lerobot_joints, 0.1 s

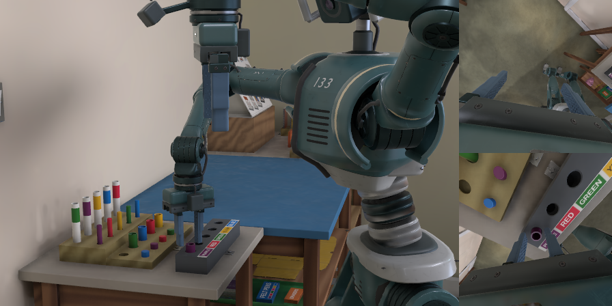R joints 97 53 -124 122 -102 63 -43, 358 -221 63, 0 1 -100, -92 -39 0, 36. L joints -3 124 22 98 127 -101 19, 358 402 436, 0 0 -100, 0 -100 0, 110. Torso joints 426. Base. Camera 451 1312 563, -12 -97 -19, -99 12 -1
{"right_j1.pos": 96.9, "right_j2.pos": 53.0, "right_j3.pos": -124.3, "right_j4.pos": 121.7, "right_j5.pos": -102.2, "right_j6.pos": 63.1, "right_j7.pos": -42.9, "right_grip.pos": 33, "left_j1.pos": -2.7, "left_j2.pos": 123.8, "left_j3.pos": 22.5, "left_j4.pos": 97.6, "left_j5.pos": 126.8, "left_j6.pos": -101.4, "left_j7.pos": 19.1, "left_grip.pos": 100, "t1.pos": 426.5, "forward.pos": 0.0, "left.pos": 0.0, "turn_left.pos": 0.0}

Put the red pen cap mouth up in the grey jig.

{"right_j1.pos": 100.8, "right_j2.pos": 58.6, "right_j3.pos": -124.4, "right_j4.pos": 120.4, "right_j5.pos": -97.9, "right_j6.pos": 65.3, "right_j7.pos": -51.4, "right_grip.pos": 34, "left_j1.pos": -2.8, "left_j2.pos": 123.9, "left_j3.pos": 22.5, "left_j4.pos": 97.6, "left_j5.pos": 126.8, "left_j6.pos": -101.4, "left_j7.pos": 19.1, "left_grip.pos": 100, "t1.pos": 426.3, "forward.pos": -0.1, "left.pos": -0.1, "turn_left.pos": 0.0}
